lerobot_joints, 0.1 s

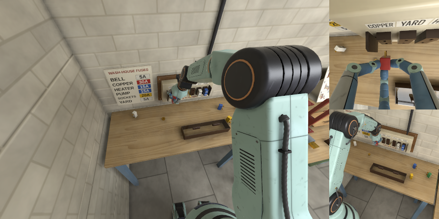R joints -7 28 92 16 31 109, 610 120 1011, 36 21 -91, -33 -88 -33, 14, tips 0 -15 145, 17 12 146, -8 5 143. Torso joints 286. Base. Head -3 48. Camera 51 206 1535, 66 -3 -75, -4 -100 0
{"j1.pos": -7.5, "j2.pos": 28.0, "j3.pos": 91.7, "j4.pos": 15.8, "j5.pos": 31.4, "j6.pos": 108.7, "grip.pos": 10, "thumb_x.pos": 0.0, "thumb_y.pos": -15.2, "thumb_z.pos": 144.7, "index_x.pos": 16.5, "index_y.pos": 11.6, "index_z.pos": 145.9, "middle_x.pos": -7.6, "middle_y.pos": 4.8, "middle_z.pos": 142.6, "t1.pos": 286.0, "forward.pos": 0.0, "left.pos": 0.0, "turn_left.pos": 0.0, "pan.pos": -2.5, "tilt.pos": 48.3}

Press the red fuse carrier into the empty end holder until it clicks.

{"j1.pos": -7.5, "j2.pos": 29.2, "j3.pos": 89.8, "j4.pos": 15.3, "j5.pos": 31.8, "j6.pos": 109.0, "grip.pos": 0, "thumb_x.pos": 0.0, "thumb_y.pos": 2.8, "thumb_z.pos": 135.2, "index_x.pos": -9.4, "index_y.pos": -12.9, "index_z.pos": 123.9, "middle_x.pos": 10.9, "middle_y.pos": -0.7, "middle_z.pos": 130.6, "t1.pos": 286.0, "forward.pos": 0.0, "left.pos": 0.0, "turn_left.pos": 0.0, "pan.pos": -2.5, "tilt.pos": 48.2}
